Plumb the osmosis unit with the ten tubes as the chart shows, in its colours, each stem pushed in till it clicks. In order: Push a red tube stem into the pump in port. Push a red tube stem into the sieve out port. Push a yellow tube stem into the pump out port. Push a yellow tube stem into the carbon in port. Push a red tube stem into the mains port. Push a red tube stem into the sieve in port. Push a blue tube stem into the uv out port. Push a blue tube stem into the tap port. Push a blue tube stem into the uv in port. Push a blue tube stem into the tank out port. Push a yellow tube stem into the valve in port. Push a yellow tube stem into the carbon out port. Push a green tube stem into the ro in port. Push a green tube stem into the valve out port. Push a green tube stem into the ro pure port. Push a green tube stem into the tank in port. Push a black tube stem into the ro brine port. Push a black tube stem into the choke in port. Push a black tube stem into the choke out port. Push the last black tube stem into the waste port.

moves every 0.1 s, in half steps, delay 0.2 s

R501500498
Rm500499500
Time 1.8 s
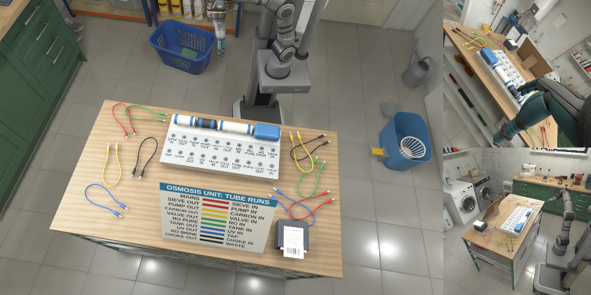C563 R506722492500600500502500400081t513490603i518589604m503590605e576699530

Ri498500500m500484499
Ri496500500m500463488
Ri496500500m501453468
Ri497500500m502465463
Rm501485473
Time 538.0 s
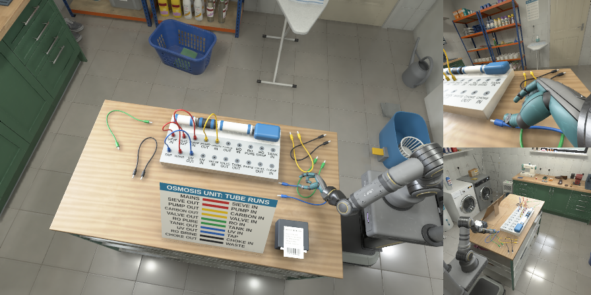C563 R591779353422560518524501597017t513519604i513560605m505536562e662690338

R495514503500500500500
hold
hold
hold
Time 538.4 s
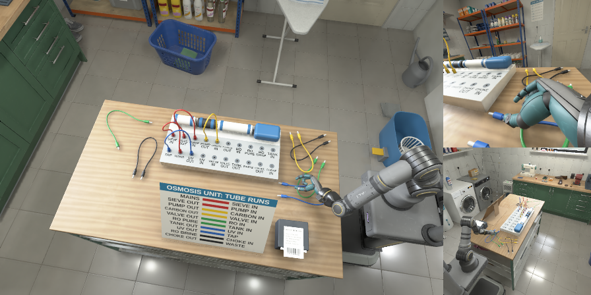C563 R590784353423561518523500597017t513519604i513560605m505536562e659692338

R477512506
R457524511499502502500
R449538512
R457540511
R473534507
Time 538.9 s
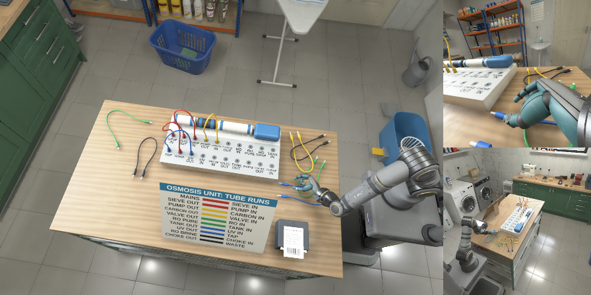C563 R585787354423561519523500597017t513519604i513560605m505536562e654696338

R482528505
R491522502
R496516501
R499508502
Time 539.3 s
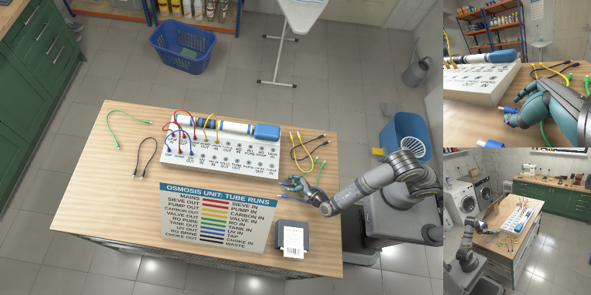C563 R580793355423560519524500597017t513519604i513560605m505536562e649701338

hold
Rt499500500
hold
hold
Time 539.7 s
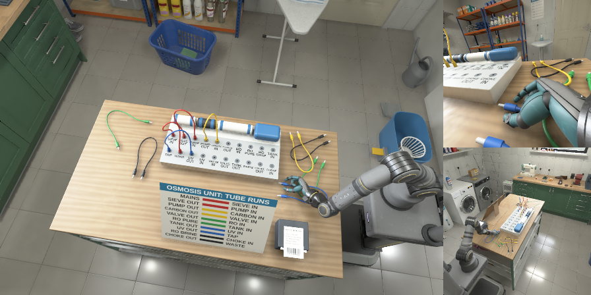C563 R580794355422560519524500597017t514518604i513560605m505536562e648701338

Rt499505500i500496500
hold
Rt499505500i500495500
Rt499505500i499495500
Ri500495500
R500504500t499504500i500494500
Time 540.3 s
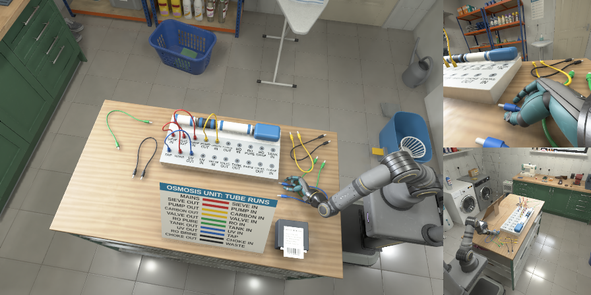C563 R580794356422560519524500597012t514523605i513557606m505536562e648701338

Rt499505500i500493500
Rt499505500i500493500
Rt499506499i500492499
Rt499502499i500494499
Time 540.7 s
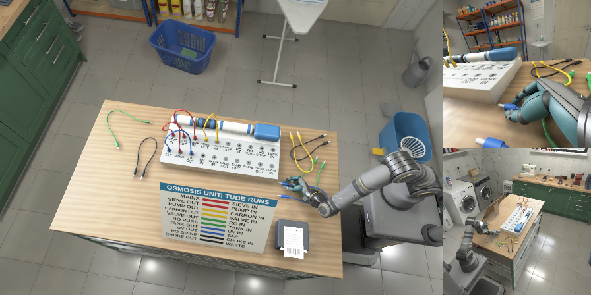C563 R580794356422560519524500597005t514527605i513553606m505537562e648701338

Rt500510497i502487496m500500499
Rt501518493i503479491m500500497
Rt502524490i504474488
Rt501523490i502476488m500500497
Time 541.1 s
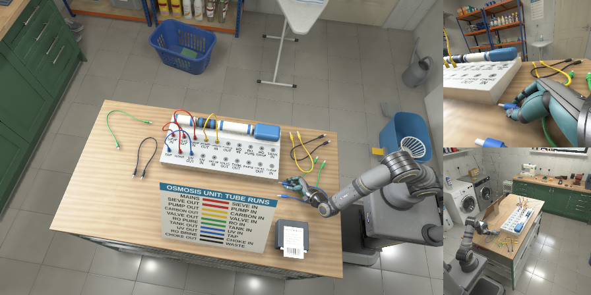C563 R580794356422560519524500597002t514529605i514550607m505537562e648701338

Ri500476488m500500497
hold
Rm500500497
hold
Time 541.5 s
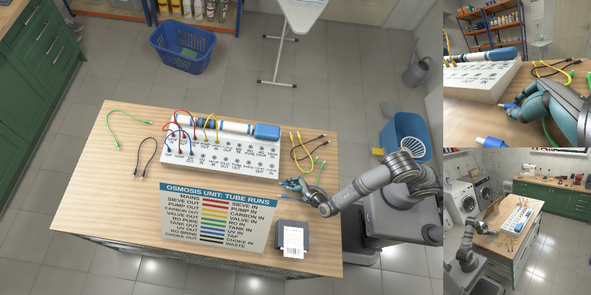C563 R580794356422560519524500597001t514529604i514549606m505537558e648701338

hold
R504480499m500500498
R506460500498500501500
R508452500490510512500
R511466499483520524500t502516494i503483493m500501498
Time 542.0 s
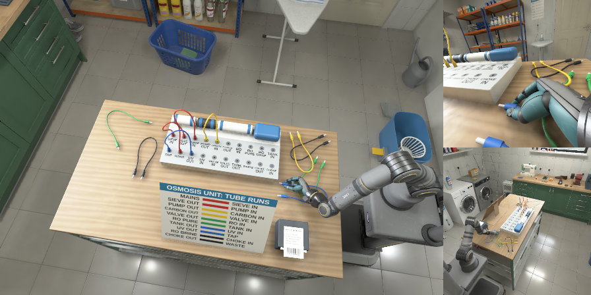C563 R580791355422560519524500597001t513529604i513549606m505537554e650699338

R509484498474532534500t502510497i502488496
R504494499470536541500e495504505
R502498499468540545500
R502500499468540545500i502488496
